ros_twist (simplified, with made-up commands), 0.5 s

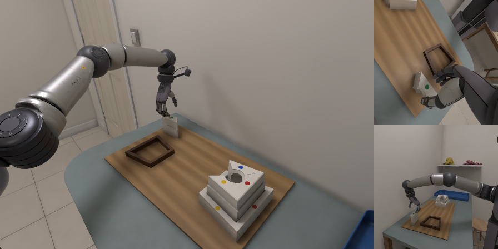R 452 -502 127, 20 -29 -93, -65 67 -35, 48, tips 13 9 105, 18 70 105, 4 69 105, -10 70 102. Base. Camera -369 -431 531, 85 -14 -50, -19 -98 -5

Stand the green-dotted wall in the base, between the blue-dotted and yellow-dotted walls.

twist: {linear: {x: 0.000, y: 0.000, z: -0.064}, angular: {x: 0.01, y: -0.01, z: 0.00}}
gripper: {position: 0.048}
thumb: {thumb_x: 0.000, thumb_y: 0.000, thumb_z: 0.000}
index: {index_x: 0.000, index_y: 0.000, index_z: 0.000}
middle: {middle_x: 0.000, middle_y: 0.000, middle_z: 0.000}
ring: {ring_x: 0.000, ring_y: 0.000, ring_z: 0.000}
cmd_vel: {linear: {x: 0.000, y: 0.000}, angular: {z: 0.000}}
